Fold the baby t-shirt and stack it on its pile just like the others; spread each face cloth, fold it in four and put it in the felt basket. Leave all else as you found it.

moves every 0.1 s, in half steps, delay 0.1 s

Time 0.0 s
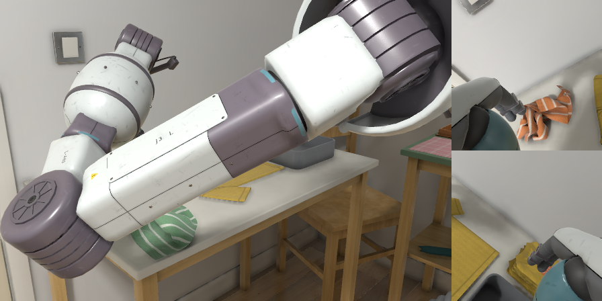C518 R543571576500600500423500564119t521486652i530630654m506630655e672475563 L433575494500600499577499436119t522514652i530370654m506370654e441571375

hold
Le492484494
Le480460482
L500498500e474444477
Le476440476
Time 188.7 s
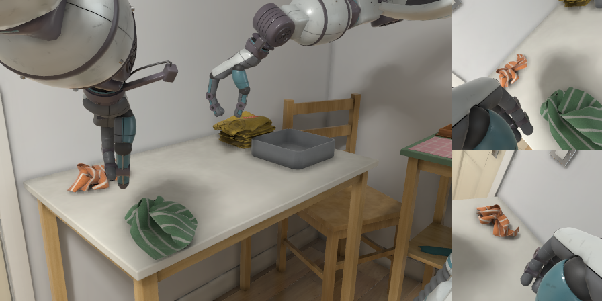C518 R500563524501600499408501539036t521530653i530586654m506586655e621493577 L450573425503599490532489406036t521470653i530414655m506414654e466484296

L508506484496516498500
L508506484496512498500
L506506488498510500500
L506506490498508500500
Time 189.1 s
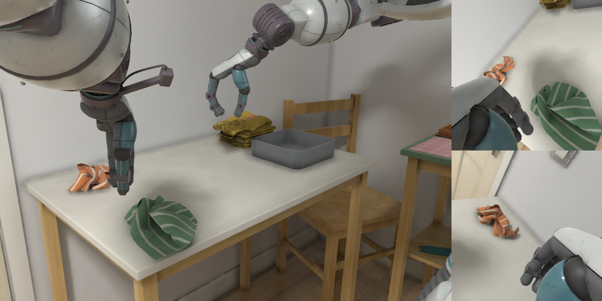C518 R500563524501600499408501539036t521530653i530586654m506586655e621493577 L452575421503599487522486403036t521470653i530414655m506414654e467483295

L504504494498506500500
L502502496
L500500498500502500500
L500500500
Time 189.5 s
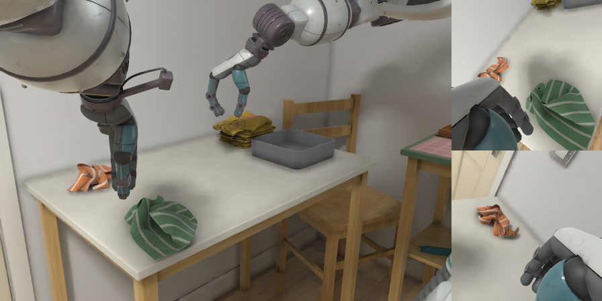C518 R500563524501600500408501539036t521530653i530586654m506586655e621493577 L452575420502599486518486403036t521470653i530414655m506414654e467483295

hold
hold
R500502498500498502500
R498502496500496502500
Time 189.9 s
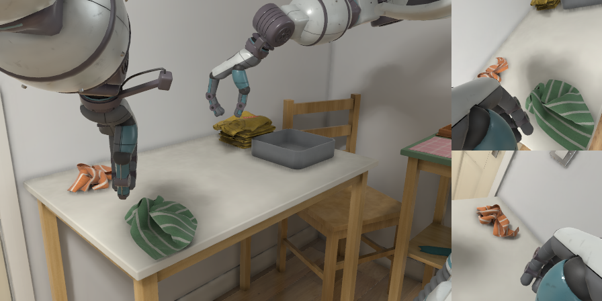C518 R500564523500600500408501538036t521530653i530586654m506586655e621493577 L452575420502599486518486403036t521470653i530414655m506414654e467483295

R496504490502492502500
R494506486502488504500e498498500
R494510482502486506500e502500500
R492510480502482508500
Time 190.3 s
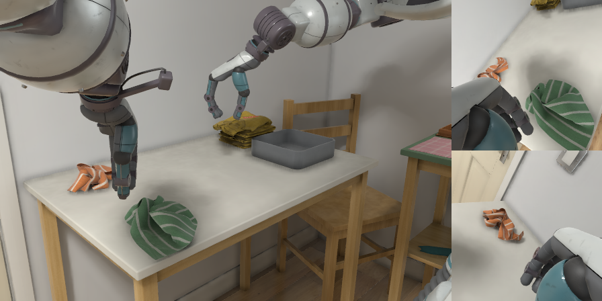C518 R499565521498600501405497531036t521530653i530586654m506586655e621494577 L452575420502599486518486403036t521470653i530414655m506414654e467483295

R492514474502478508500
R491516472502476510500
R489518468500474512500
R487520466500472512500
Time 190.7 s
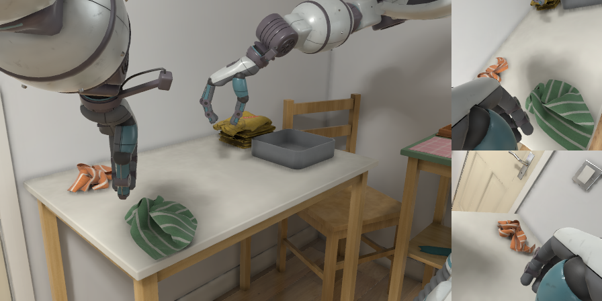C518 R496568515490600502401490514036t521530653i530586654m506586655e621496576 L452575420502599486518486403036t521470653i530414655m506414654e467483295

R485520466500472512500
R485520464500470514500e500510498
R485522462498468514500
R483522462498466516500
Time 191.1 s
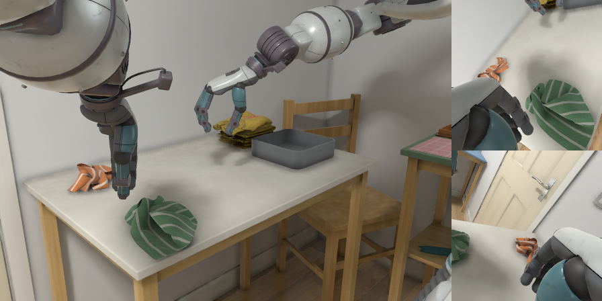C518 R493572507481598499402481492036t521530653i530586654m506586655e621499576 L452575420502599486518486403036t521470653i530414655m506414654e467483295

R483524460496466516500
R483526460494468514500
R481526460494468514500 L502502500
R481528462494468514500 L502506500
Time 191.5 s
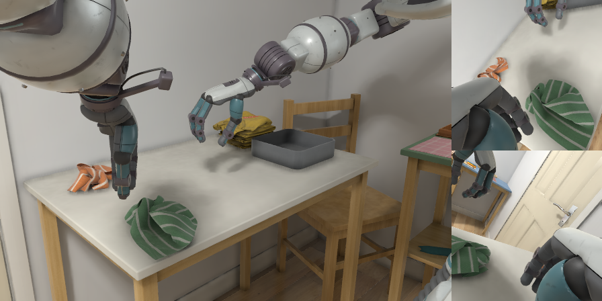C518 R489577498472595491410470469036t521530653i530586654m506586655e618501575 L452575420502599486518486403036t521470653i530414655m506414654e467483295

R481528462494468514500 L504510502502502500500
R479526462492468512500 L506514502502504500500i500501500
R479524464492470512500 L508518502504506500500
R479524466492472510500 L510522502504506500500
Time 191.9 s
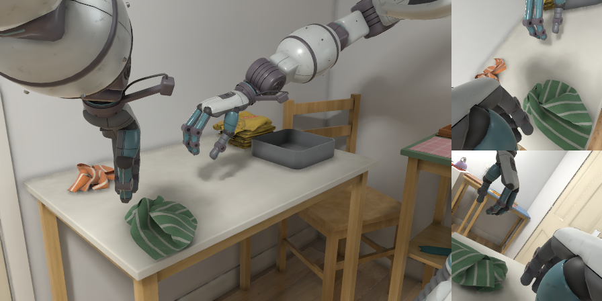C518 R484583490466592479423460451036t521530653i530586654m506586655e608499575 L454578421502599487515487402035t521470653i530414655m506414654e467483295

R481526468492476510500 L512526502504506500500
R481524470492478510500 L512526504506508500500
R485526472492480508500 L514530506506508500500
R484522476494482506500 L514532506506508500500t500499500
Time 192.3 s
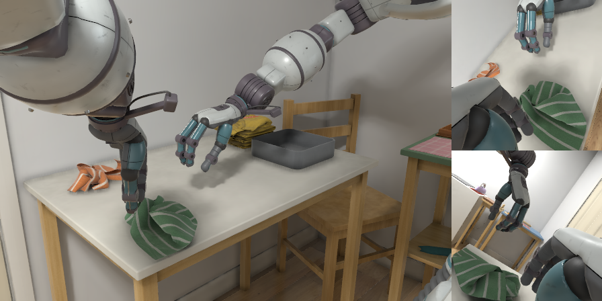C518 R480588483464588468435452441036t521530653i530586654m506586655e596497573 L456584422501600491510491401035t521470653i530415655m506414654e467485296

R484524478494486504500 L516534504506508502500
R484522480494490504500 L516534504506508502500
R488522482494494504500 L516534504506508500500
R490522484496494504500 L516532506506508500500
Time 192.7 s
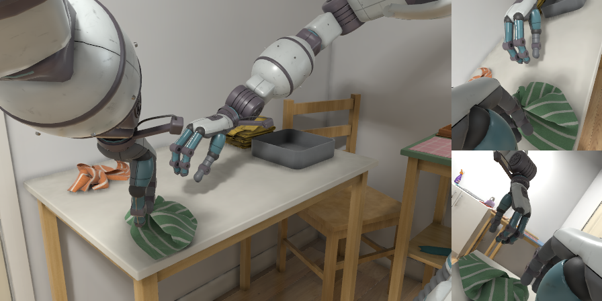C518 R477592478464585461442447439036t521530653i530586654m506586655e587499571 L459591423500600495504495400034t521469653i530415655m506414654e466488297

R488524486496496504500 L516532506506508500500
R486524486496496504500 L514532504506510500500e492506510
R488528484496496504500 L512532504506508500500i500501500m500501500
R486526486496496504500 L512528506506506500500
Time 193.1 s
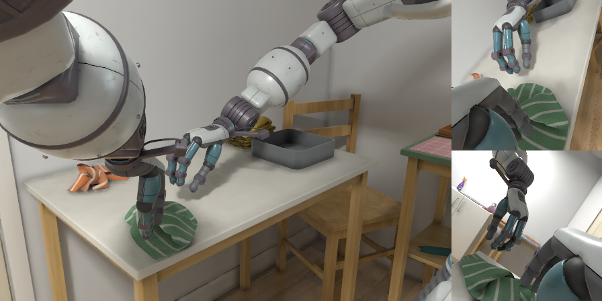C518 R474598475463583458445444438036t521530653i530586654m506586655e583504568 L462598424500600499498499400034t521469653i530415655m506414654e465490299

R488526486496496504500 L514526504504506500500
R490522488496498504500 L512522502504506500500t500499500m500501500
R492518488496498504500 L508520502504506500500
R494518492 L506516502504504500500
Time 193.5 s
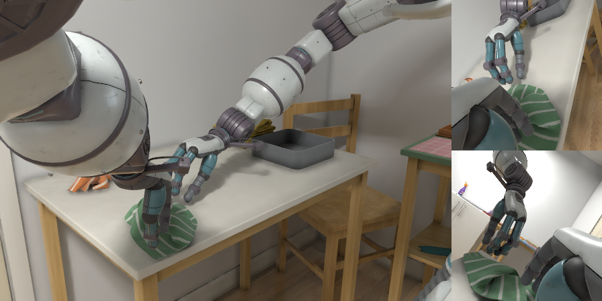C518 R472603472461580454448440439036t521530653i530586654m506586655e580510565 L465603425500600502493502400033t521469653i530416655m506415654e464492300

R494512496 L504510502
R496508496500500500500 L504508502502502500500
hold
hold
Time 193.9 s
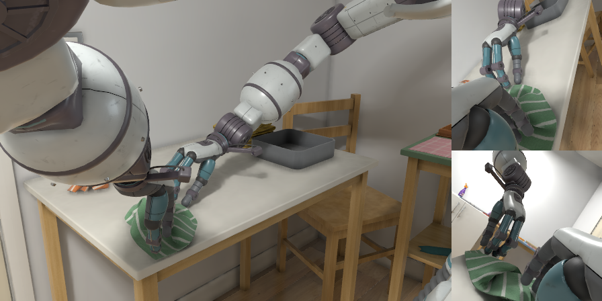C518 R471604471461580454449440439036t521530653i530586654m506586655e579511564 L466605425500600504492504400032t521468653i530416655m506416654e464493300

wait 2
R500502500
hold
R498504498
R496504496498498500500 L500502500
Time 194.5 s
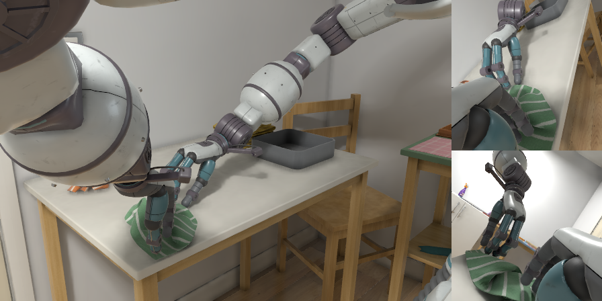C518 R471605471461580454449440439036t521530653i530586654m506586655e579512564 L466605425500600504492504400032t521468653i530416655m506416654e464493300

R494504494 L500504500
R494504494 L500506500
R494504492 L500506500
R494504492 L500506500
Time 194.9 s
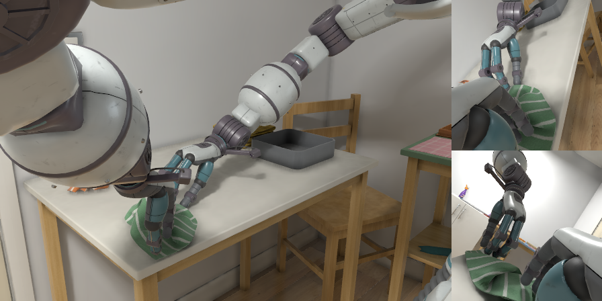C518 R470605470462579453449439439035t521531653i530586654m506586655e577512563 L466606425500600504492504400032t521468653i530416655m506416654e463494301

R494502492t500498501 L500506500
R492502492 L498506500498500498500
R492502490t500497501 L498504500
R492504490 L500504500500500500500
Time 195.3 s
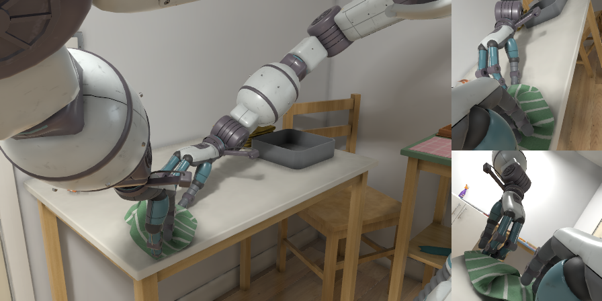C518 R469605468462579453449439439034t521532653i530586654m506586655e576513562 L466607425501600503492503400032t521468653i530416655m506416654e463494301

R492504490t500496500 L500504500
R492504488 L500504502
R490504488t500495501 L500504502
R490504490 L500504500
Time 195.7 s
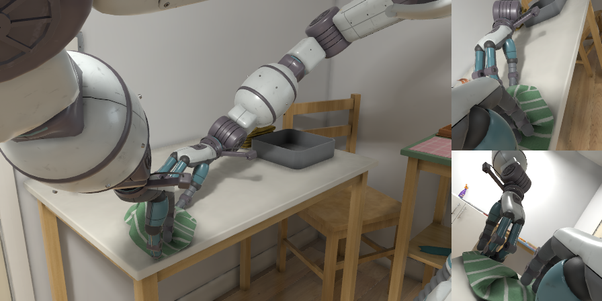C518 R467605466462580453449439439035t521531653i530586654m506586655e574514561 L466608425501600504492504400032t521468653i530416655m506416654e463495302

R492502492t500495501
R500500500500500500500
R502502502
Rt500495501
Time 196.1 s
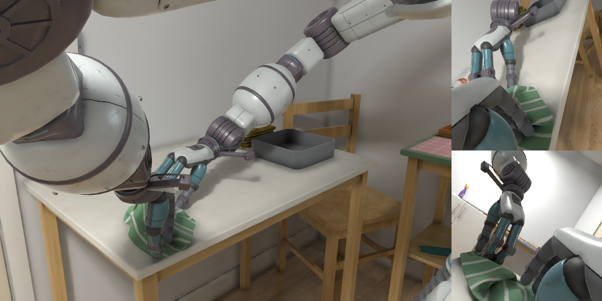C518 R467605465462580453449440439036t522530653i530586654m506586655e574514561 L466608425501600504492504400032t521468653i530416655m506416654e463495302

hold
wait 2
R500506502500502502500t500497500m500499499
Rt500502500i500497500m500497500
Rt500504500i500498500m500498500
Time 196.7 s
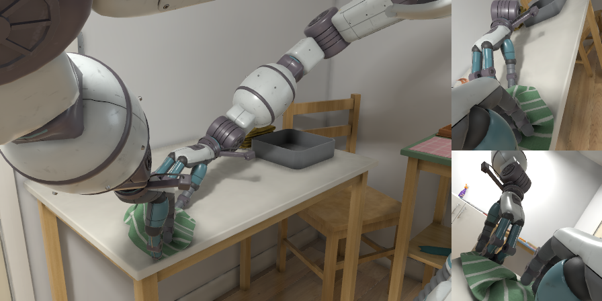C518 R467605466461580453449439439034t522531653i530586654m506586654e575515561 L466608425501600504492504400032t521468653i530416655m506416654e463495302

R500504500t501513497i500492498m500496499
R500504500t502526492i500484496m500491497
Rt503533488i500479494m500488496 L500500500
R502500502t502526490i500483495m500489497
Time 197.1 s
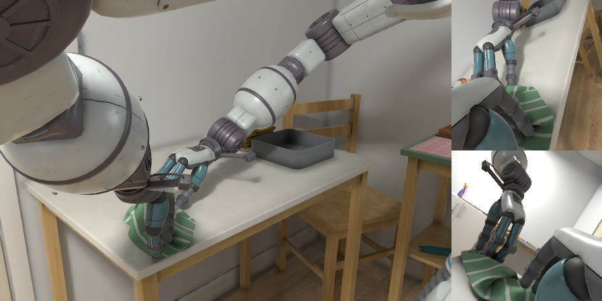C518 R467606466461579453449439439006t523550649i530574652m506579653e575515561 L466608425501600504492504400032t521468653i530416655m506416654e463495302

Rt502516494i500488496m500492498
R502502502t502512496
Rt501510496i499487496m500497500
Rt501508498i499488497
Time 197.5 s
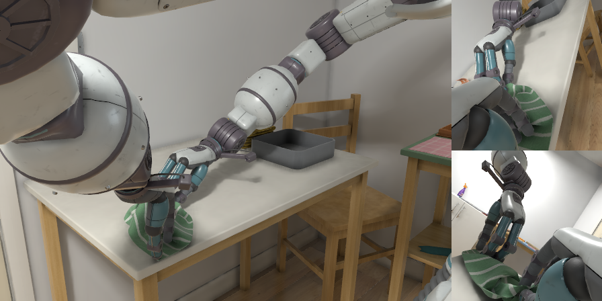C518 R467606466461579453449439439000t523557647i531574653m506570651e575515561 L466608425501600504492504400032t521468653i530416655m506416654e463495302

R502500502t501506498i499489497m500498501
hold
Rt501505499i499490497
hold
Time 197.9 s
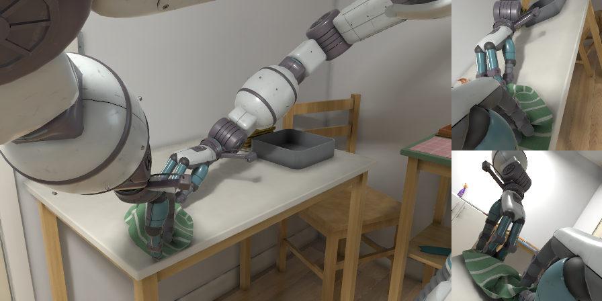C518 R467606466461579453449439439000t523556648i530573653m506569652e576515561 L466608425501600504492504400032t521468653i530416655m506416654e463495302

R500502500
Rt501510497i500487496m501497499
R502502502t502514494i500485494m501495498
Rt503519492i500481493m501494498
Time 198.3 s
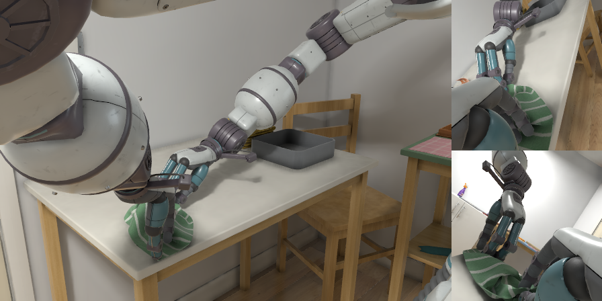C518 R467606467461579453449439439000t522555650i530572654m506568652e576515561 L466608425501600504492504400032t521468653i530416655m506416654e463495302

Rt503524489i499478491m500492497
Rt503524488
R500500500t503525487i499477490m500491496
Rt504526487i500476490
hold
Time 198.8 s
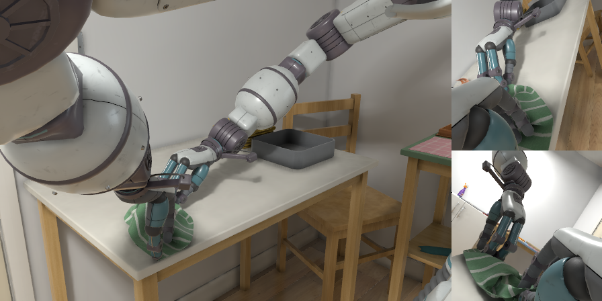C518 R467606467461579453449439439000t523556650i531572654m506567652e576515562 L466608425501600504492504400032t521468653i530416655m506416654e463495302

hold
Rm501492496
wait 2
L500502500
L500504500
L500506500
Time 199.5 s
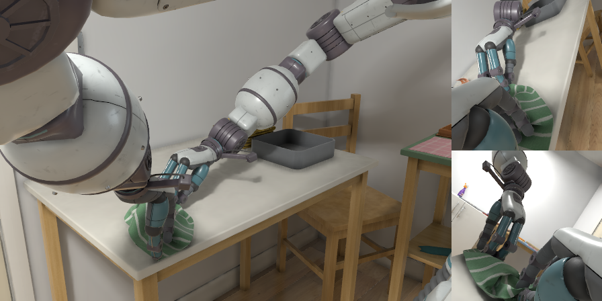C518 R467606467461579453449439439000t524556650i533571654m506566652e576515562 L466608425501600504492504400032t521468653i530416655m506416654e463495302

L500506500
L500506500
hold
hold
Lt501500500
